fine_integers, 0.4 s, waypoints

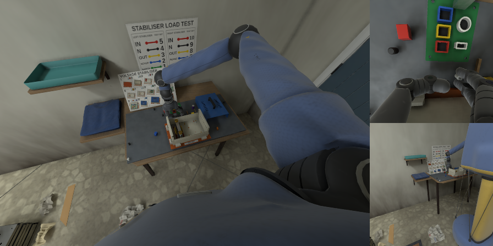R 763 -129 811, 0 -12 -99, -1 -99 12, 23, tips 0 22 141, 15 68 178, -15 67 178. Base. Head -17 53. Camera 129 -27 1574, 58 -18 -80, -30 -96 0
76256,-12856,81068,30238,-82,-7,2296,0,2178,14071,1517,6775,17762,-1517,6673,17788,0,0,0,-3005,9183

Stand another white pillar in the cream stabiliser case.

76300,-12884,83365,30243,-77,-17,2294,0,2192,14211,1517,6851,17756,-1517,6642,17799,1,1,0,-2997,9182
